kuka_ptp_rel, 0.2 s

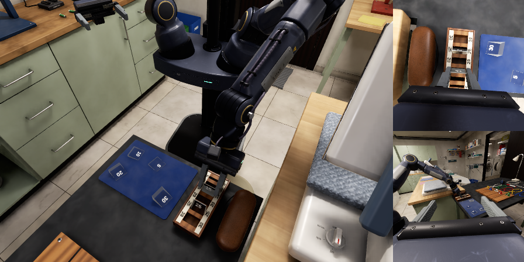R joints 35 -1 -2 126 70 81 43, 373 -207 290, 51 86 -7, 86 -51 1, 110. L joints 19 47 22 83 -55 33 22, 645 243 41, 45 -6 -89, -13 -99 1, 36. Torso joints 522. Camera 924 328 584, -61 -26 -75, -39 92 -1

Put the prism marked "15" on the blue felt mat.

L: PTP_REL {A1 0.03, A2 -1.23, A3 0.88, A4 -0.17, A5 1.13, A6 1.50, A7 -0.93}
L: GRIP(26.2)
